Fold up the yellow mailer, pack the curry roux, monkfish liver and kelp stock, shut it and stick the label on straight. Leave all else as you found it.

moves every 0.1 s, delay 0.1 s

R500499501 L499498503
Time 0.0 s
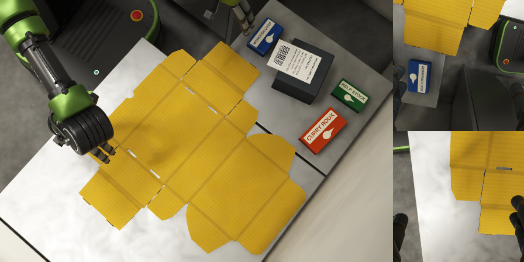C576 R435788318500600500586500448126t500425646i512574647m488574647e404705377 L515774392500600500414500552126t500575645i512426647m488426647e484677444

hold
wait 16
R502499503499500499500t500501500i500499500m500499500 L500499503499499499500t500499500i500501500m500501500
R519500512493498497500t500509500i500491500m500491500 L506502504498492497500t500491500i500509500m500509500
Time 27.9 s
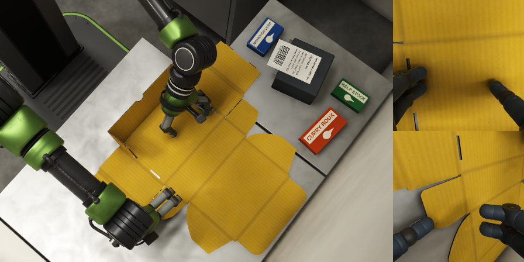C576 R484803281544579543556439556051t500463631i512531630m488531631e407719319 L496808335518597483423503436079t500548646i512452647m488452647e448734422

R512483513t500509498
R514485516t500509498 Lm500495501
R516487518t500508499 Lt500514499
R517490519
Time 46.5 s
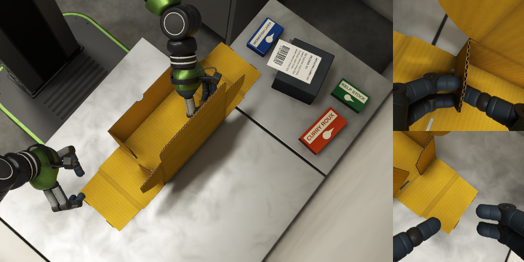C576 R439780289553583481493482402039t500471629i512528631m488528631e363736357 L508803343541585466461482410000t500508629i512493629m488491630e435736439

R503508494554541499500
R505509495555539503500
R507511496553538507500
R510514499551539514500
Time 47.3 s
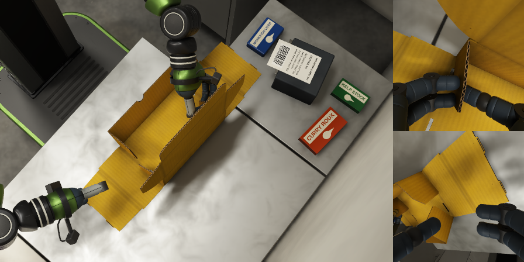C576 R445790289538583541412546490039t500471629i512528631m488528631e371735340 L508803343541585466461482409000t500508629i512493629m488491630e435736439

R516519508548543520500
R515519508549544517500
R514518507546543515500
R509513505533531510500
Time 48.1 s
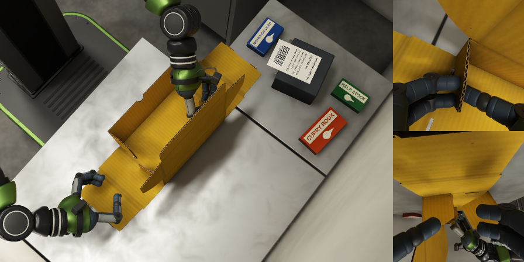C576 R452797292554556563424500565039t500471629i512528631m488528631e372735340 L508803343541585466461482409000t500508629i512493629m488491630e435736439

Lt500488490i500505499m500509496
hold
R499499501
R498499502
hold
R499499502
hold
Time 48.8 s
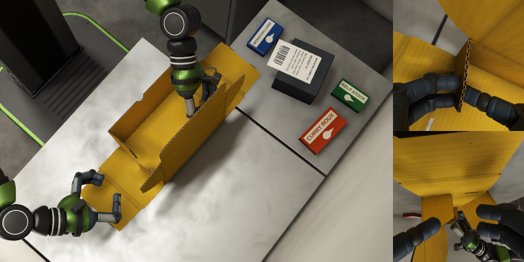C576 R452797292554556563424500565039t500471629i512528631m488528631e372735341 L508803343541585466461483409000t500508629i512493630m488491630e435736439

hold
Rt500496503i500504502m500503502
Rt500478510i500520509m500520509
Rt500453510i500548509m500548509
Rt500439499i500564498m500564498
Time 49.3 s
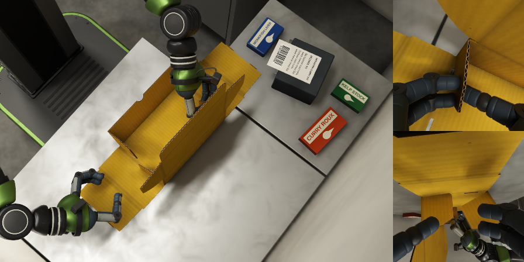C576 R452797293554556563424500565062t500459636i512539637m488538637e372735341 L508803343541585466461483409000t500508629i512493630m488491630e435736439

Rt500449490i500555488m500555488
hold
Rt500486491
hold
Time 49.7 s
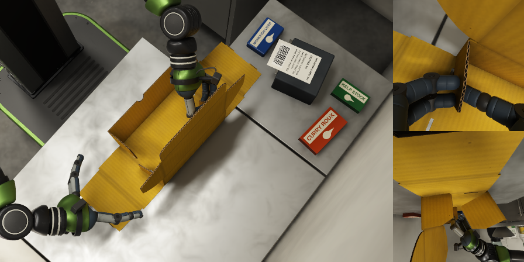C576 R452797293554556563424500565126t500403631i512599631m488598631e372735341 L508803343541585466461483409000t500508629i512493630m488491630e435736439

hold
R509505512
R518512524
R526517533
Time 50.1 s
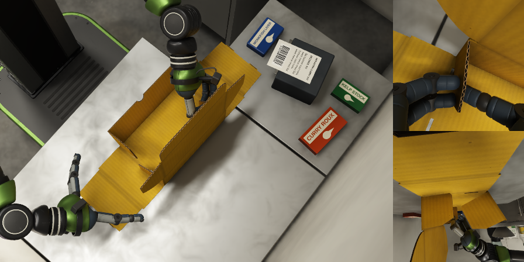C576 R452797293554556563424500565126t500399628i512601629m488601629e372735341 L508803343541585466461483409000t500508629i512493630m488491630e435736439

R528517535
R526514531
R522511527
R519509524
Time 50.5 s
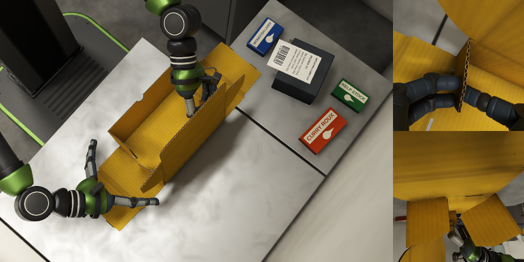C576 R461803304554556563424500565126t500399628i512601629m488601629e372736344 L508803343541585466461483409000t500508629i512493630m488491630e435736439

R517508521t500505503i500495503m500495503
R513505514t500513509i500487508m500487508
R508502506t500513509i500487508m500487508
R505500500i500488508m500488508
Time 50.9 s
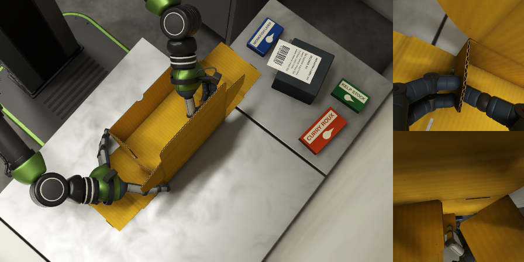C576 R467806311554556563424500565126t500405633i512593634m488594634e373736345 L508803343541585466461483409000t500508629i512493630m488491630e435736439

R503500499t500497497i500489507m500503498
R503499499t500505503i500497501m500499500
R503499499t500514507i500493502m500492503
R503499498t500524511i500488504m500484508
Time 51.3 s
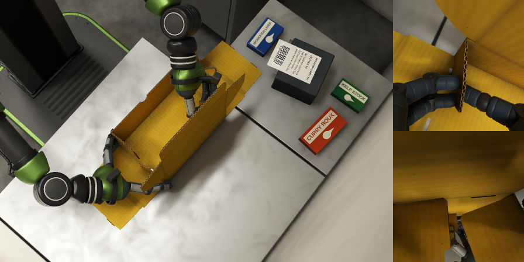C576 R468806310554556563424500565126t500409635i512583640m488592635e374735344 L508803343541585466461482409000t500508629i512493630m488492630e435736439

R503499498t500523509i500486505m500483508
Rt500519507i500485506
Rt500523510i500477510m500481510 Li500507497
Rt500516508i500482509m500485508
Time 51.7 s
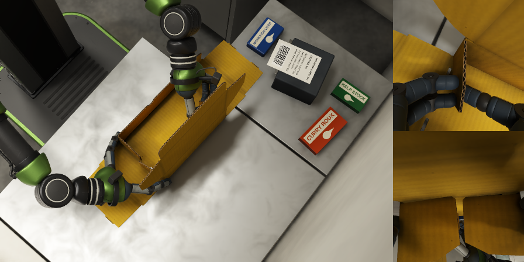C576 R469806309554556563424500565126t500421641i512581641m488584639e374735343 L508803343541585466461483409000t500508629i512492630m488492630e435736439

Rt500522509i500472510m500479509
Rt500524508i500471509m500478509
hold
R501501501500500500500 Lm500507497
hold
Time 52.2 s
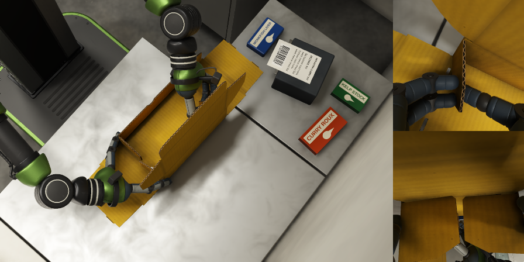C576 R469806309554556563424500565126t500421643i512579644m488584641e375735343 L508803343541585466462482409000t500508629i512492630m488492630e435736439

Rt500519507i500476508m500483507
R501501502t500515506i500478507m500485506
hold
Rt500509504i500486505m500491504
Rt500503501i500495502m500497501
Rt500500499i500501500m500501500
Rt500499499i500502499m500502499
Rt500497498i500503498m500503498
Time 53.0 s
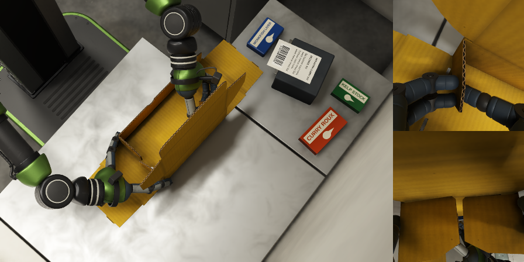C576 R469806309553556563424500565126t500419641i512581643m488586640e375735343 L508803343541585466462482409000t500508629i512492630m488492630e435736439

Rt500496497i500503497m500503497
Rt500493496i500507495m500503497
Ri500507495m500502497
R500499501i500505496
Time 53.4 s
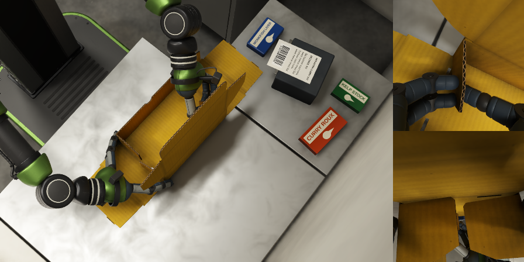C576 R469806310554556563424500565126t500414638i512586639m488591636e375735343 L508803343541585466462482409000t500508629i512492630m488492630e435736439

R501499503i500501499
R502499505500501500500
R502499507i500499501m500499501
R502499508
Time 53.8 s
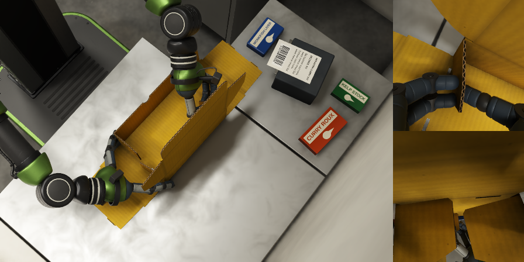C576 R470806310554556563424500565126t500411637i512589637m488591635e374735343 L508803343541585466461482409000t500508629i512492630m488492630e435736439

R502499506500501500500
R501500504m500497502
hold
Rt500501501i500495503m500499501
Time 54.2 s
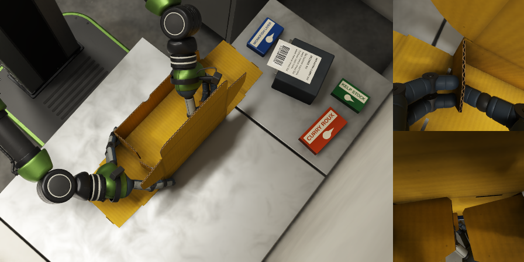C576 R470806312555556563425500566126t500411637i512588638m488593634e374735345 L508803343541585466462482409000t500508629i512492630m488492630e435736439

Ri500495504
Ri500495504
Rt500506503i500498501m500497502
Rt500508504i500497501m500495503
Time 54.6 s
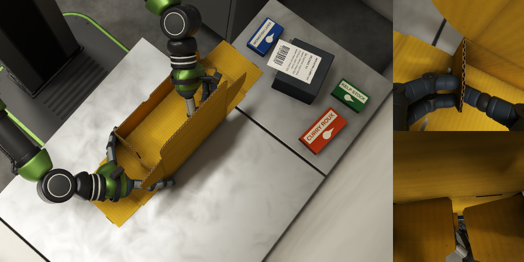C576 R470806312555556563425500566126t500411637i512586640m488593634e374735345 L508803343541585466462482409000t500508629i512492630m488492630e435736439

Rt500508505i500495502m500493504
hold
Rt500505503i500494503m500496503
Rm500498501
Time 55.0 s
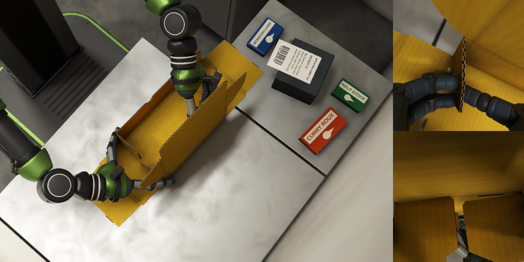C576 R470806312555556562425500566126t500414639i512585640m488589636e373735345 L508803343541585466462482409000t500508629i512492630m488492630e435736439

hold
Li500508496m500507498
hold
hold
hold
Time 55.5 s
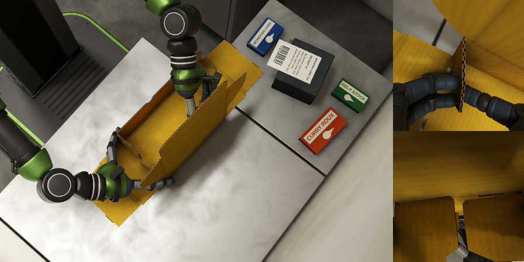C576 R470806312555556562425500566126t500414639i512584640m488589636e373735345 L508803343541585466462482409000t500508629i512492630m488492630e435736439

hold
hold
Rt500504502i500493503m500499501
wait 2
Rt500502501i500497501m500499500
Rt500501500i500501500m500500499
Rt500506503i500497502m500498501
R499500501i500496502
R497500500i500494503m500498502
R496500500t500505503
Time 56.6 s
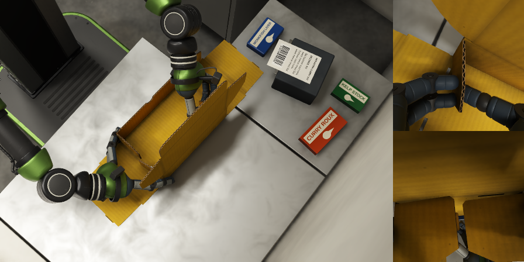C576 R470806312555556562425500566126t500415639i512585640m488589636e373735345 L508803343541585466462482409000t500508629i512492630m488492630e435736439

Rt500504502i500495502
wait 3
Rt500503502i500497502
Rt500501500i500499500m500499500
Rt500499499i500501499m500501499
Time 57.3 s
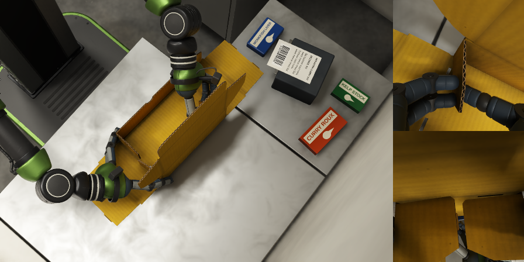C576 R469806312555556562425500566126t500415639i512585640m488589637e373736345 L508803343541585466461482409000t500508629i512492630m488492630e435736439

Rt500498498i500502498m500503498
Rt500497498i500504498m500505498
Rt500496497i500505497m500505498
Rt500488492i500510494m500510494
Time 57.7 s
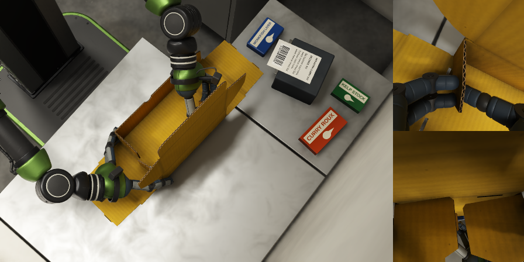C576 R469806312555556562425500566126t500413637i512587638m488592635e373736345 L508803343541585466461482409000t500508629i512492630m488492630e435736439

Rt500490493i500509494m500510493
Rm500509493
Rm500503498
Rt500504503i500495502m500495503
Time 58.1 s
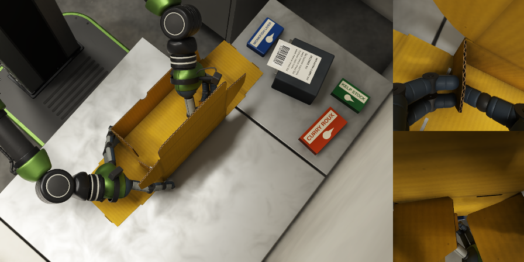C576 R469806312555556562425500566126t500404631i512596632m488602629e373735345 L508803343541585466461482409000t500508629i512492630m488492630e435736439

Rt500512509i500487509m500486509
R500499502500501500500t500512509m500499500
Rt500512508i500488509m500504498
R501500503500502500500t500504501i500498500m500497502
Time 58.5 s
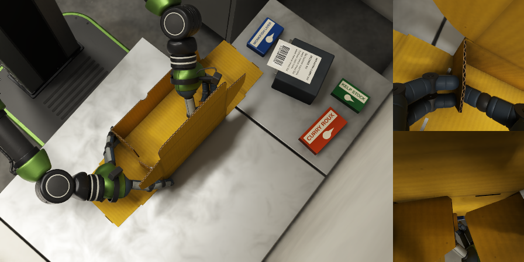C576 R469806312554556563425500566126t500412638i512587639m488597632e373736345 L508803343541585466461483409000t500508629i512492630m488492630e435736439

Rt500511504i500491503m500488507
R500500503t500519507i500483506m500481511
Rt500522508i500480508
Rt500521508i500479509m500491505
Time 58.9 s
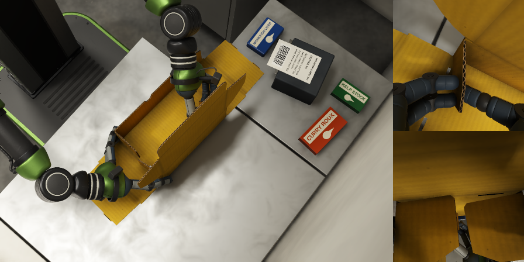C576 R469806312556556562426500567126t500420641i512585639m488588637e373736346 L508803343541585466461482409000t500508629i512492630m488492630e435736439

Rt500529510i500467512m500486507
Rt500529510i500466512
Ri500465512
Rm500487506
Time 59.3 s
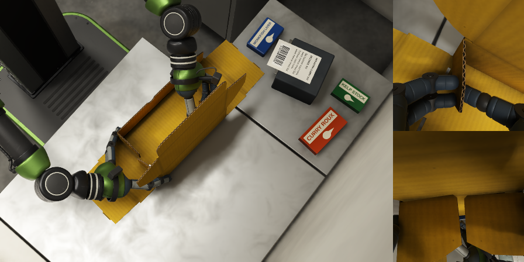C576 R469806312556556561426500567126t500421643i512584641m488587638e372736346 L508803343541585466462482409000t500508629i512492630m488492630e435736439

hold
Ri500464511m500488506
hold
R501501503i500463511m500489505
Lt500494496i500505498m500503499
Lt500501500i500501500m500501500
Ri500462511m500491505 Lt500502500i500499500m500499500
Lt500503500i500497500m500497500
Ri500461512 Lt500503499i500496500m500495500
